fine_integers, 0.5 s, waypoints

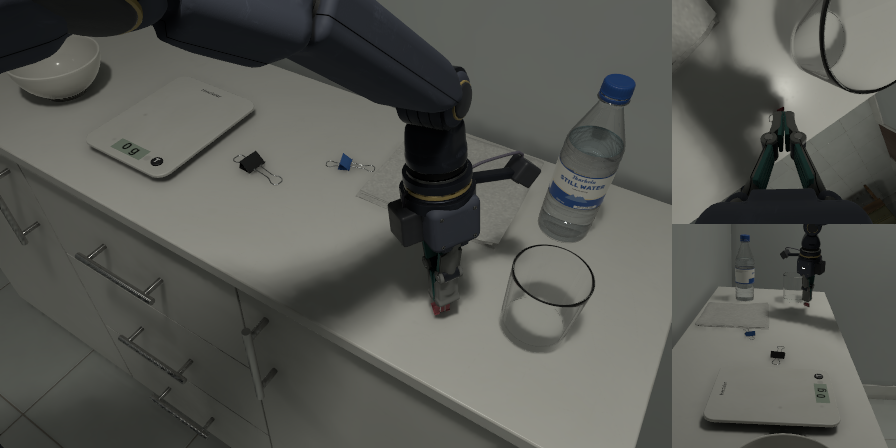R 619 -54 845, 12 -16 -98, 18 -97 18, 0. Camera 435 -396 1329, 13 68 -72, 98 -20 -1
61877,-5386,84499,29527,2875,1504,5

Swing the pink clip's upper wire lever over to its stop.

61332,-6656,83435,32419,443,1316,1506
